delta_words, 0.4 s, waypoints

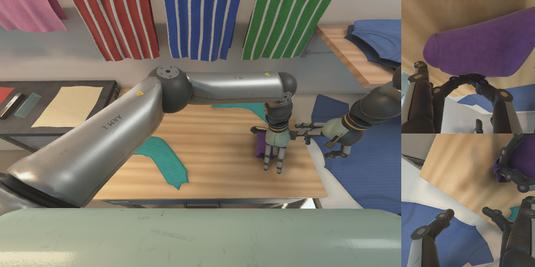R 427 494 251, 0 100 0, -67 1 74, 54, tips 0 -37 145, 23 100 131, 0 35 147, -23 102 129. L 311 553 261, 34 91 -22, 53 0 85, 0, tips 0 11 142, 23 -84 143, 0 -6 143, -23 -78 145. Base. Head 0 57. Camera 1390, 0 84 54, 100 0 0

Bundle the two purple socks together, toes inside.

R right 0 open 1t500500500i500504496m500500500 L down 4 near 2 tipaway 0t500476486i500496496m500532477r500500500 B500500500 E500500
